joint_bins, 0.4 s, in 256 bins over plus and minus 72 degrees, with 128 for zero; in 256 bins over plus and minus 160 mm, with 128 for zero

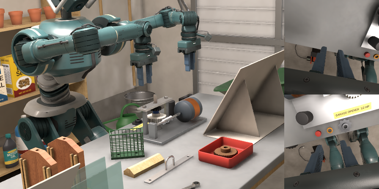R joints 102 2 -91 96 -78 88 -84, 352 83 160, 0 0 -100, -4 -100 0, 38. L joints 111 68 -101 111 100 -95 42, 409 322 171, 0 0 -100, -1 -100 0, 23. Torso joints 314. Base. Camera 1487 -1333 625, -61 75 -27, 78 62 -6

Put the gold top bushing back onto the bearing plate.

118 125 116 128 117 117 128 87 128 128 128 128 128 128 128 54 129 128 128 128
